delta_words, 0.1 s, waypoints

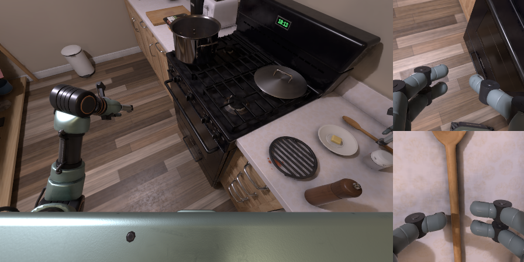R 774 541 310, 17 98 10, 82 -20 53, 23, tips 0 -21 129, 12 20 130, -12 20 131. L -299 468 396, 2 83 56, 99 -9 10, 24, tips 0 21 145, 12 -20 146, -12 -20 147. Base. Head 0 57. Camera 1484, 0 84 54, 100 0 0

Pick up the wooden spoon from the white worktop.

R left 1 down 20 away 1 tipaway 0 open 1t500501500i500500500m500500500 L right 0 tipaway 0 close 1t500501500i500501500m500500500 B500500500 E504500
